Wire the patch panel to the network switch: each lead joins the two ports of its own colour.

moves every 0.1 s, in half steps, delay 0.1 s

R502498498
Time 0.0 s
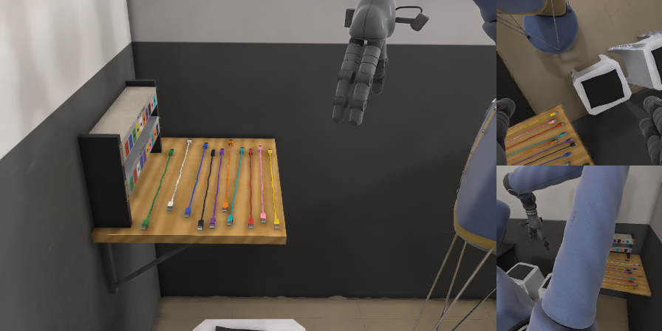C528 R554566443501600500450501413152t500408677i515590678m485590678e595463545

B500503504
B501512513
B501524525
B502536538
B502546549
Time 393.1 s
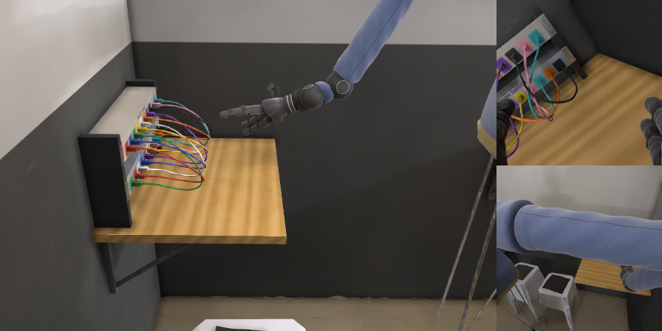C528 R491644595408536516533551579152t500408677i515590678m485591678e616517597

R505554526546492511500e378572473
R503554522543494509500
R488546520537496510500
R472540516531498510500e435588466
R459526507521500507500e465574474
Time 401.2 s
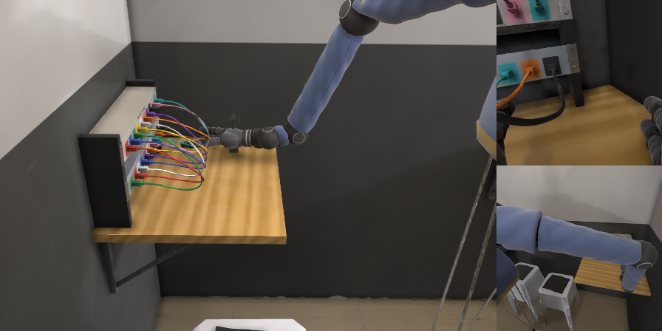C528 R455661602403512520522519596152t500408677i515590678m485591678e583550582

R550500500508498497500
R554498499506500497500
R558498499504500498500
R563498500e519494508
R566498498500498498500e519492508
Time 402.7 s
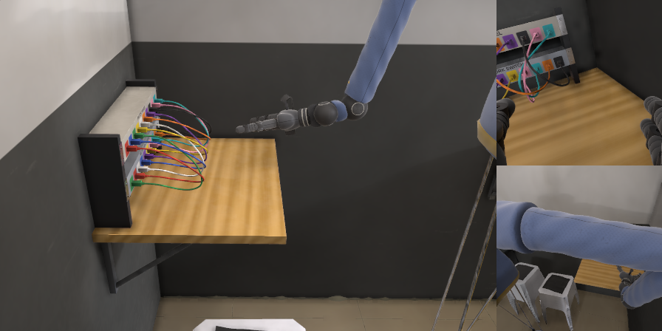C528 R502642593406529518527532591152t500408677i515590678m485591678e624518597

R516468486
hold
hold
hold
R504496498
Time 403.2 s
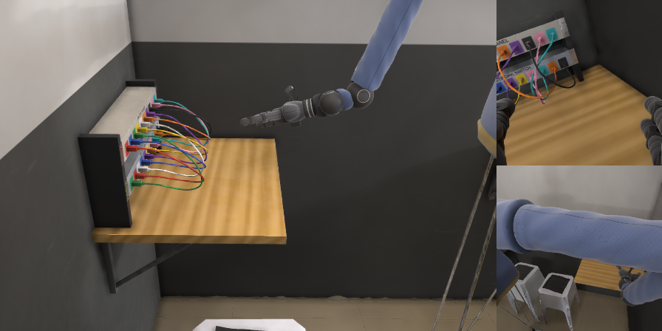C528 R504639592406531517528535589152t500408677i515590678m485591678e629513598

hold
hold
hold
hold
hold
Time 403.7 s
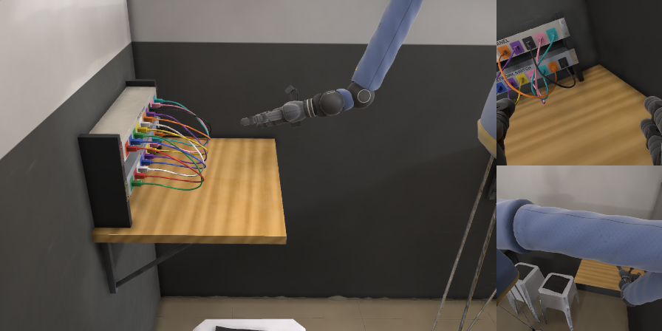C528 R505639592406531517528535589152t500408677i515590678m485591678e629513598

hold
hold
hold
hold
hold
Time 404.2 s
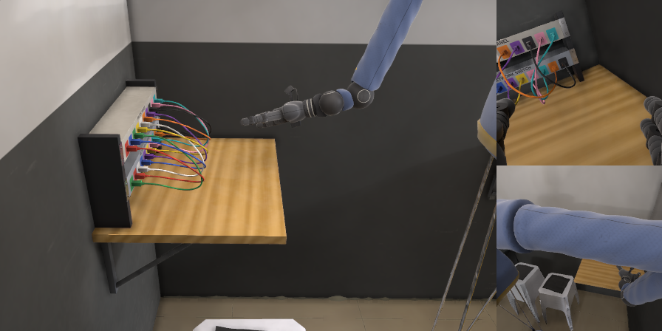C528 R504639592406531517528535589152t500408677i515590678m485591678e629513598

done
